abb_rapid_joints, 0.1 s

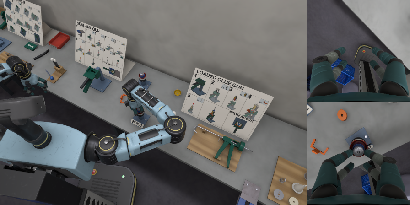R joints 81 69 -87 123 84 -87 -164, 397 -251 126, 0 0 -100, -78 -62 0, 23, tips 19 -20 131, 19 20 131, -19 19 131, -19 -19 131. L joints 123 74 -121 114 -82 87 -32, 421 328 191, 0 0 -100, 34 -94 0, 59, tips 19 37 131, 19 -38 131, -19 -37 131, -19 37 131. Torso joints 655. Base. Camera -160 -485 1180, 50 12 -86, 15 -99 -5
T_ROB_R: MoveAbsJ [81.2,68.7,-87.2,122.9,84.4,-87.0,-164.2], vmax, fine, tool0;
T_ROB_R: g_MoveTo 23.5;
T_ROB_R: Set_thumb [18.9,-19.9,130.9];
T_ROB_R: Set_index [18.6,19.8,131.0];
T_ROB_R: Set_middle [-18.6,19.4,131.2];
T_ROB_R: Set_ring [-18.6,-19.4,131.2];
T_ROB_L: MoveAbsJ [122.5,73.7,-120.8,114.1,-81.6,87.0,-32.3], vmax, fine, tool0;
T_ROB_L: g_MoveTo 58.6;
T_ROB_L: Set_thumb [18.5,37.2,130.8];
T_ROB_L: Set_index [18.6,-37.6,130.9];
T_ROB_L: Set_middle [-18.6,-36.9,130.8];
T_ROB_L: Set_ring [-18.6,37.0,130.8];
Set_torso [654.6];
Set_base [0.0,0.0,0.0];

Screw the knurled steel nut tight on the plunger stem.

T_ROB_R: MoveAbsJ [81.1,68.4,-87.2,122.7,84.3,-87.0,-162.8], vmax, fine, tool0;
T_ROB_R: g_MoveTo 14.5;
T_ROB_R: Set_thumb [18.9,-14.9,130.9];
T_ROB_R: Set_index [18.6,14.8,131.0];
T_ROB_R: Set_middle [-18.6,14.4,131.2];
T_ROB_R: Set_ring [-18.6,-14.4,131.2];
T_ROB_L: g_MoveTo 58.4;
T_ROB_L: Set_thumb [18.5,37.0,130.8];
T_ROB_L: Set_index [18.6,-37.5,130.9];
T_ROB_L: Set_middle [-18.6,-37.1,130.8];
T_ROB_L: Set_ring [-18.6,37.2,130.8];
Set_base [0.1,0.0,0.0];
